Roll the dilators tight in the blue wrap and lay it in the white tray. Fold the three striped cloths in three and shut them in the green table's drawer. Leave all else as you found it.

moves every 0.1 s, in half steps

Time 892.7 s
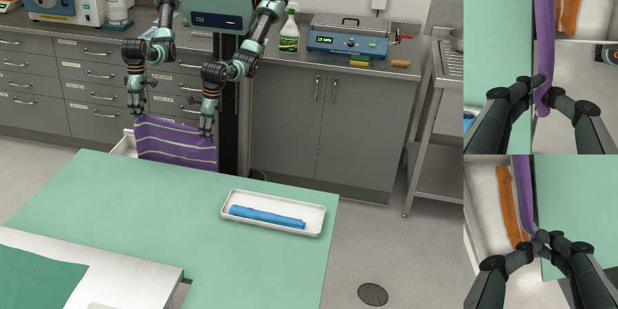C533 R417718638501598479472480406000t500494644i512502647m488502646e430690724 L480731624490599490528513595000t500507646i512497647m488495648e515694702

R498508494 L500506500
L501500502500500500500
R501498502
hold
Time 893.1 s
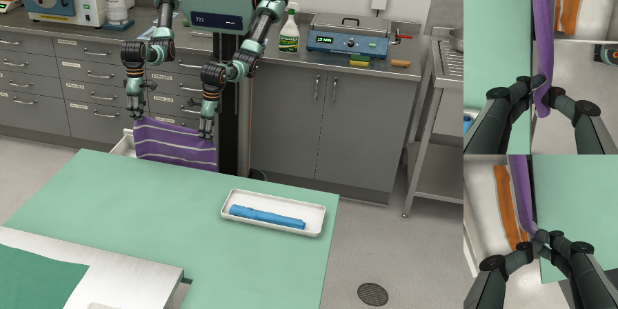C533 R417719637501598479472480406000t500494644i512502647m488502646e430689724 L480732624490599490528512595000t500507646i512497647m488495648e515694702

hold
B501500500
B509501500
B522501500
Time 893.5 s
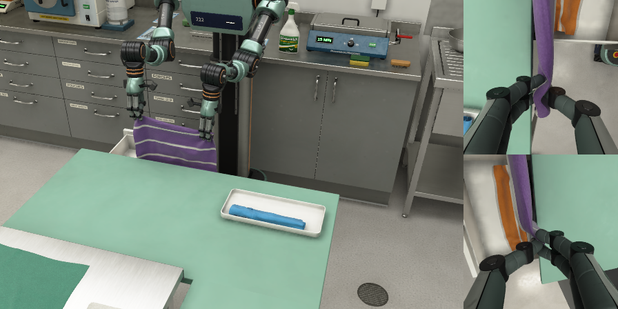C533 R417719637501598479472480406000t500494644i512502647m488502646e430689722 L480732623490599490528513595000t500507646i512497647m488495648e514694701

B535502500
L499506490 B541503500
R498504494502498499500 B540503500
B530502500
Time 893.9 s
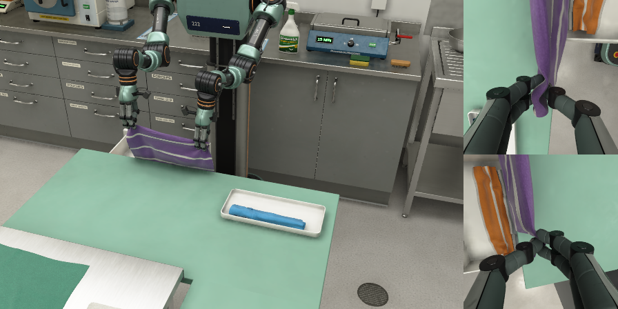C533 R414720622501598479472481406000t500494644i512502647m488502646e426689707 L477732609490599490528512595000t500507646i512497647m488495648e511693685

B517501500
R504486518
hold
hold
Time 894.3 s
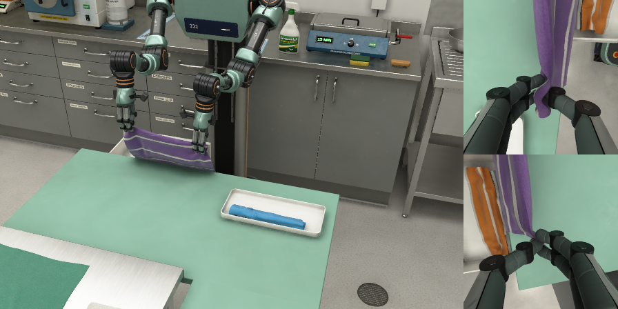C533 R413719617501598479472481406000t500494644i512502647m488502646e426690703 L476732604490599490528513595000t500507646i512497647m488495648e510694682

hold
hold
hold
hold
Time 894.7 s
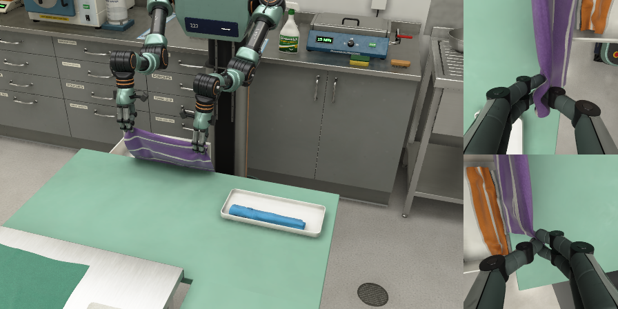C533 R412720616501598480472481406000t500494644i512502647m488502646e425689703 L475732603490599491528512595000t500507646i512497647m488495648e510693681

hold
hold
hold
hold
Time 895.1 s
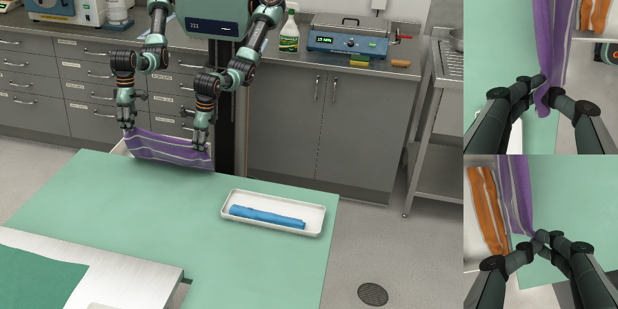C533 R413719617501598479472481406000t500494644i512502647m488502646e425689703 L476732604490599490528512595000t500507646i512497647m488495648e510694681

hold
hold
hold
hold
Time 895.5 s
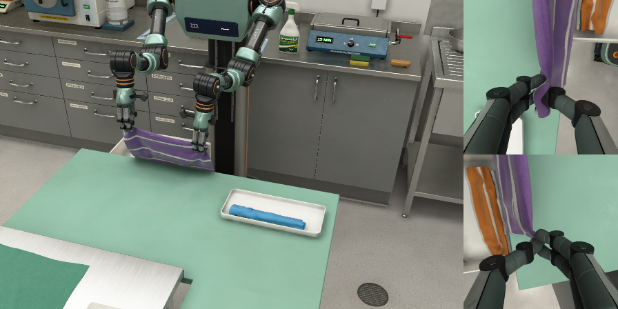C533 R412720617501598480472481406000t500494644i512502647m488502646e425689703 L476732603490599490528512595000t500507646i512497647m488495648e510694681

hold
hold
hold
hold
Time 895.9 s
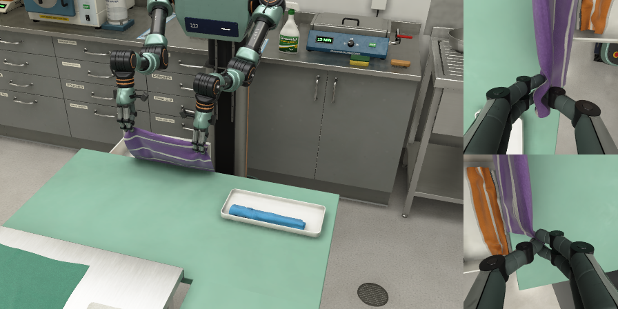C533 R413720617501598480472481406000t500494644i512502647m488502646e425689703 L476732603490599490528512595000t500507646i512497647m488495648e510694681

hold
hold
hold
R500498500 L500498500
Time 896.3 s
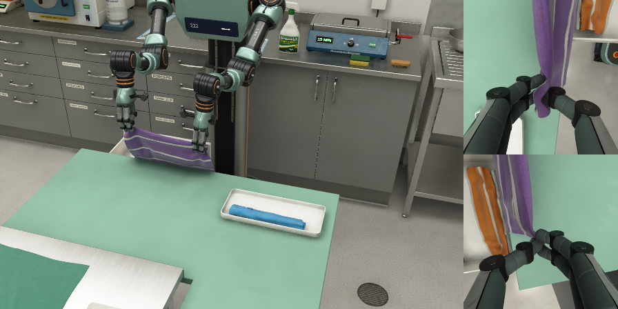C533 R413720617501598480472481406000t500494644i512502647m488502646e425689703 L476732603490599490528512595000t500507646i512497647m488495648e510694681

R499500498498500501500 L499500498498500501500
R497502492 L498502494
R496504489496500501500 L497502491496500501500
R492504484494500502500 L494504483494500502500
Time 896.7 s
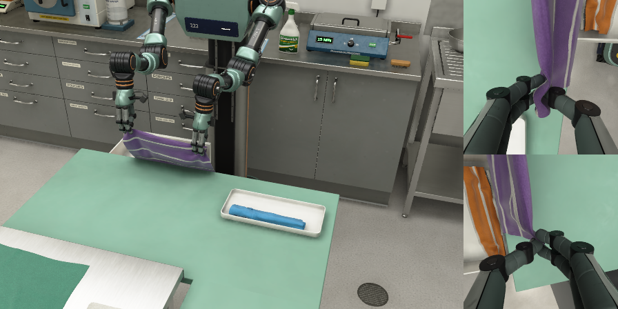C533 R412721614501597478472479406000t500494644i512502647m488502646e425688702 L475733601489599488528515595000t500507646i512497647m488495648e510693681

R491508480494500502500 L493506479494500502500
R491510473494500502500 L492508475494500502500
R491508472492500503500 L493508473492500501500
R491508472492500503500 L493506473492500501500
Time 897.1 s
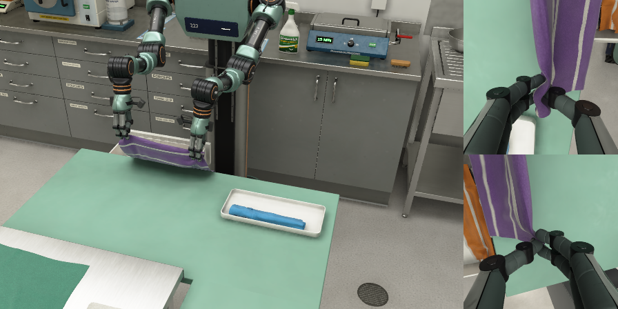C533 R410723608499596473473474407000t500494644i512502647m488502646e423686701 L473735595488598484528519594000t500507646i512497647m488495648e510690678

R491508472491500503500 L491506473492500503500
R493506471491500503500 L491506472491500503500
R493506471489500504500 L493506473489500504500
R491504472486500502500 L493504471487500504500
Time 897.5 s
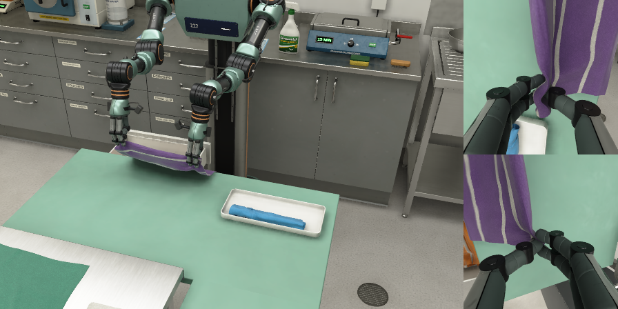C533 R408725601497594467473467410000t500494644i512502647m488502646e422682699 L471737588486596477527526593000t500507646i512497647m488495648e510687676

R491504473486500502500 L491504472487500504500
R491504473489500504500 L492504475489500504500
R492504475489500504500 L492502477489500504500
R494500481491500503500 L494500481491500503500
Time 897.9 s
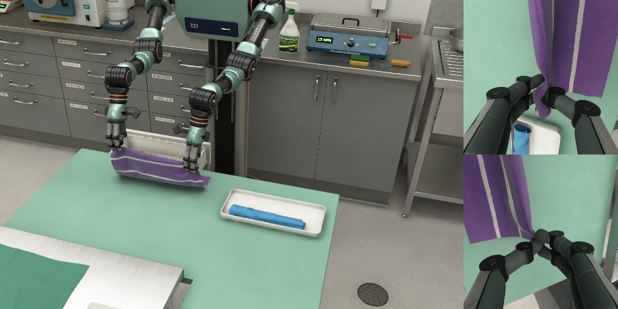C533 R406726595495591459474459413000t500494644i512502647m488502646e421680698 L469738582483594469527534590000t500507646i512497647m488495648e510685674

R496500487492500503500 L496500487492500503500
R497498492494500502500 L497498492
R499498496 L499498496496500501500
hold
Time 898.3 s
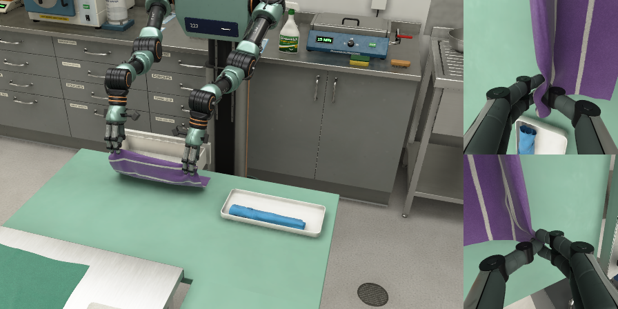C533 R405726592494590456474456414000t500494644i512502647m488502646e420679697 L468738580482593466526537589000t500507646i512497647m488495648e510683673

hold
hold
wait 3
L504498505
hold
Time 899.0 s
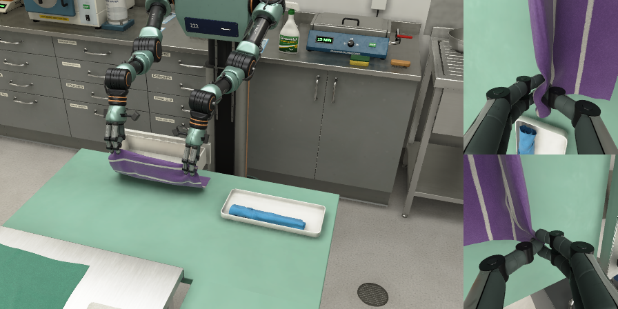C533 R405726592494590456474456414000t500494644i512502647m488502646e420679697 L468738580482592466526538589000t500507646i512497647m488495648e510684673

hold
L501496504
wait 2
R501498508 L502498506501500497500
R502498512502498499500 L503498508
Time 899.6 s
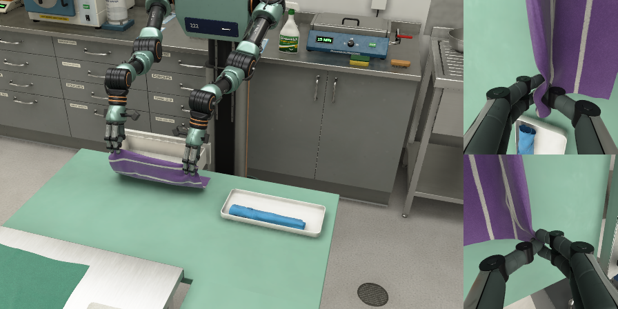C533 R405726592494590456474456414000t500494644i512502647m488502646e420679697 L469738580483593466526537589000t500507646i512497647m488495648e510684673

R503498516504498499500 L502498512502500499500
R504496520506500500500 L502498514504500499500
R509498527508500499500 L506498517506500498500
R510500530510500499500 L506500519507500496500
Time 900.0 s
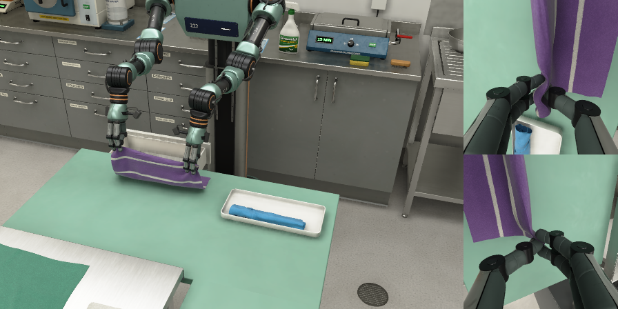C533 R406727597495592461474461412000t500494644i512502647m488502646e421681698 L469739582484594470527534590000t500507646i512497647m488495648e510684674

R509500533509500497500 L507502521507500496500
R509500533511500496500 L505500522508500497500
R509504533512500498500 L506500523509500497500
R511502532512500498500 L507500521509500495500
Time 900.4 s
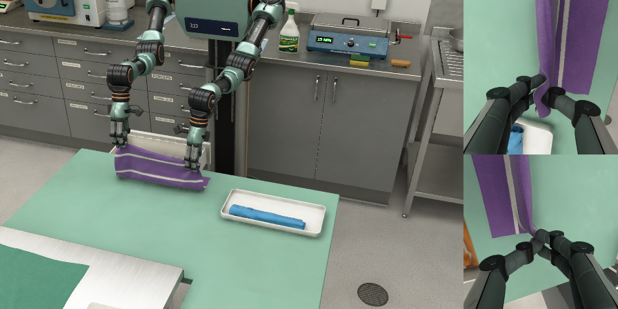C533 R408727603497595469473469409000t500494644i512502647m488502646e422684700 L470739587487596476528527592000t500507646i512497647m488495648e510685674

R511504532512500498500 L507500521507500496500
R511504532512500498500 L508502523508500497500
R511504532511500496500 L508502523509500497500
R508506531511500496500 L507502521509500497500
